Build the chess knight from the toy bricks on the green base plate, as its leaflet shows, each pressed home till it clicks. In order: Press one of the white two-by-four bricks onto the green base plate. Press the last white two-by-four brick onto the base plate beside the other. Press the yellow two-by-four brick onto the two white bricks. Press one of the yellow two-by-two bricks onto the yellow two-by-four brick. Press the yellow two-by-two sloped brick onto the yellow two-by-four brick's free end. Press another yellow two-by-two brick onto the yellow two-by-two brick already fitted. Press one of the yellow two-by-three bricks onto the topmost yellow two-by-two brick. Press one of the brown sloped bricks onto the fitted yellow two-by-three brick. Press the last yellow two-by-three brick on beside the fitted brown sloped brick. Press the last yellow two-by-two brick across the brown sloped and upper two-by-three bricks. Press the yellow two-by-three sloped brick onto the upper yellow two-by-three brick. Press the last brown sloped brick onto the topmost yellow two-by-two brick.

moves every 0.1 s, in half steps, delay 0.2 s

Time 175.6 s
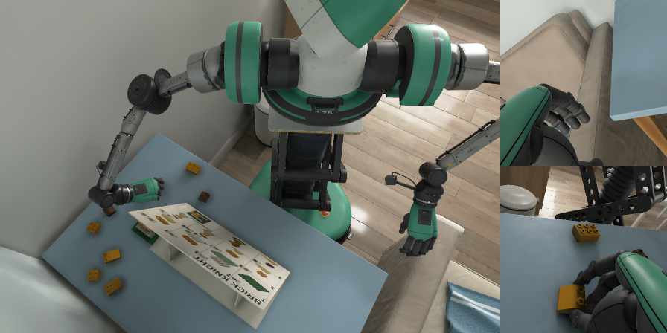C563 R405761365500596527594491533007t516535623i527574628m505540614r490543556l478542551e419681404 L602741310497599483516517597045t515483624i521423625m504422625r488422622l473420609e668652381

hold
hold
hold
Rt501510497i496487498m500501501
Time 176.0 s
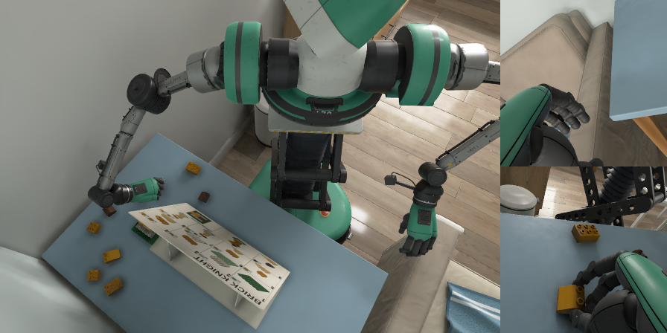C563 R405761365500596526594491533007t516535624i528574628m505540614r490543556l478542551e419681404 L602741310497599483516517597045t515483624i521423625m504422625r488422622l473420609e668652381

Rt500501500i499500500m500501500
Rt500499500i500501500
Rt500498500i500501500m500502501
Rt500498500i500501500m500503501
